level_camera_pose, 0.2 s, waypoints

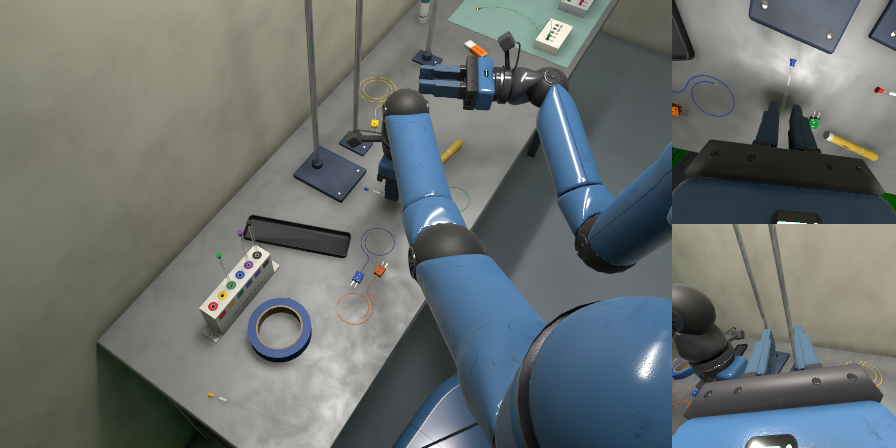R 164 738 799, -99 1 12, 12 0 99, 28. L 112 911 670, 0 100 0, 42 0 91, 19. Base. Camera 946, -1 84 54, 100 1 0
R541684450401501512512500599028 L528728417500600500542500591019 B500500500

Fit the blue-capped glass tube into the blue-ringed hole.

L528732417500600501542500591014
